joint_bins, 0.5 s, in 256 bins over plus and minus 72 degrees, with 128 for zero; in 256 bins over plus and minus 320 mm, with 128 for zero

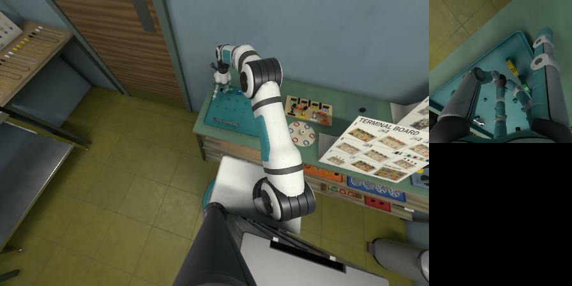R joints -30 63 60 0 58 118, 662 350 58, 0 0 -100, 3 -100 0, 18, tips 0 -16 147, 95 -31 143, 10 14 147, -10 14 147, -95 -31 143. Torso joints 698. Base. Camera -3 205 817, 35 10 -93, 28 -96 0

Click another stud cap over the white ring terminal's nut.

139 110 150 128 124 117 4 128 128 128 128 128 128 128 128 128 128 128 128 128 128 128 128 128 128 128
